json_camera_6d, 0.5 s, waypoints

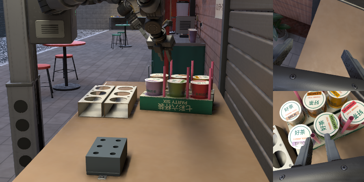R 132 -147 1481, 30 62 73, 89 11 -45, 26. L 58 -342 2059, 62 76 20, 2 24 -97, 104. Base. Camera 469, 0 -97 -24
{"right": {"position": [0.132, -0.147, 1.481], "rotation": [0.357, -0.780, 0.514, 0.886, 0.108, -0.452], "gripper": 0.026}, "left": {"position": [0.058, -0.342, 2.059], "rotation": [0.787, -0.602, -0.134, 0.021, 0.244, -0.970], "gripper": 0.104}, "base": [0.000, 0.000, 0.000]}

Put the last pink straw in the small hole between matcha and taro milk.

{"right": {"position": [0.139, -0.162, 1.356], "rotation": [0.467, -0.758, 0.454, 0.799, 0.143, -0.584], "gripper": 0.026}, "left": {"position": [0.058, -0.342, 2.058], "rotation": [0.787, -0.602, -0.135, 0.021, 0.245, -0.969], "gripper": 0.104}, "base": [0.000, 0.000, 0.000]}
